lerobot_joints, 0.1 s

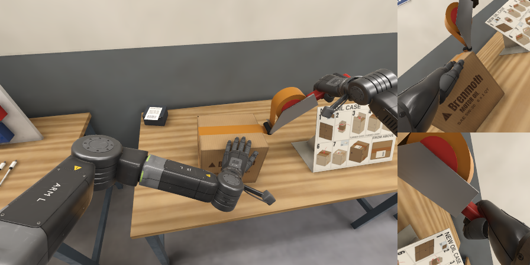R joints 63 57 -51 80 47 -48 -14, 645 -460 1107, 41 -46 -79, 87 45 19, 0, tips 12 60 107, 21 40 78, 6 40 65, -9 35 62, -20 33 61. L joints 72 3 -107 96 4 -72 99, 460 -146 940, 40 -15 -90, -85 32 -43, 30, tips 56 -104 74, 27 -144 96, 5 -154 101, -17 -145 96, -40 -122 86. Torso joints 386. Base. Head 0 43. Camera 75 -3 1483, 72 0 -69, 0 -100 0
{"right_j1.pos": 63.2, "right_j2.pos": 57.1, "right_j3.pos": -51.2, "right_j4.pos": 79.6, "right_j5.pos": 47.3, "right_j6.pos": -48.4, "right_j7.pos": -13.7, "right_grip.pos": 0, "right_thumb_x.pos": 11.5, "right_thumb_y.pos": 60.1, "right_thumb_z.pos": 106.7, "right_index_x.pos": 21.0, "right_index_y.pos": 40.0, "right_index_z.pos": 77.6, "right_middle_x.pos": 6.2, "right_middle_y.pos": 40.2, "right_middle_z.pos": 65.4, "right_ring_x.pos": -9.4, "right_ring_y.pos": 34.5, "right_ring_z.pos": 62.2, "right_little_x.pos": -20.0, "right_little_y.pos": 33.1, "right_little_z.pos": 60.8, "left_j1.pos": 71.9, "left_j2.pos": 3.2, "left_j3.pos": -107.3, "left_j4.pos": 95.7, "left_j5.pos": 3.9, "left_j6.pos": -72.0, "left_j7.pos": 98.6, "left_grip.pos": 32, "left_thumb_x.pos": 55.5, "left_thumb_y.pos": -103.7, "left_thumb_z.pos": 74.4, "left_index_x.pos": 27.2, "left_index_y.pos": -144.0, "left_index_z.pos": 95.9, "left_middle_x.pos": 4.6, "left_middle_y.pos": -154.0, "left_middle_z.pos": 100.7, "left_ring_x.pos": -17.4, "left_ring_y.pos": -145.1, "left_ring_z.pos": 96.3, "left_little_x.pos": -39.6, "left_little_y.pos": -122.4, "left_little_z.pos": 85.6, "t1.pos": 385.8, "forward.pos": 0.0, "left.pos": 0.0, "turn_left.pos": 0.0, "pan.pos": -0.1, "tilt.pos": 43.5}

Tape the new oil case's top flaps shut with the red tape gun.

{"right_j1.pos": 61.3, "right_j2.pos": 57.0, "right_j3.pos": -50.5, "right_j4.pos": 77.8, "right_j5.pos": 50.6, "right_j6.pos": -45.9, "right_j7.pos": -13.9, "right_grip.pos": 0, "right_thumb_x.pos": 17.1, "right_thumb_y.pos": 84.9, "right_thumb_z.pos": 87.0, "right_index_x.pos": 19.5, "right_index_y.pos": 31.9, "right_index_z.pos": 75.3, "right_middle_x.pos": 7.5, "right_middle_y.pos": 42.8, "right_middle_z.pos": 59.4, "right_ring_x.pos": -10.1, "right_ring_y.pos": 36.4, "right_ring_z.pos": 53.8, "right_little_x.pos": -20.2, "right_little_y.pos": 34.9, "right_little_z.pos": 56.0, "left_j1.pos": 71.8, "left_j2.pos": 3.2, "left_j3.pos": -107.2, "left_j4.pos": 95.1, "left_j5.pos": 6.3, "left_j6.pos": -71.0, "left_j7.pos": 97.8, "left_grip.pos": 16, "left_thumb_x.pos": 55.6, "left_thumb_y.pos": -103.6, "left_thumb_z.pos": 74.4, "left_index_x.pos": 26.5, "left_index_y.pos": -139.3, "left_index_z.pos": 101.7, "left_middle_x.pos": 4.8, "left_middle_y.pos": -147.5, "left_middle_z.pos": 107.9, "left_ring_x.pos": -17.0, "left_ring_y.pos": -140.9, "left_ring_z.pos": 100.6, "left_little_x.pos": -39.5, "left_little_y.pos": -121.8, "left_little_z.pos": 86.3, "t1.pos": 385.6, "forward.pos": 0.0, "left.pos": 0.0, "turn_left.pos": 0.0, "pan.pos": -0.2, "tilt.pos": 43.5}
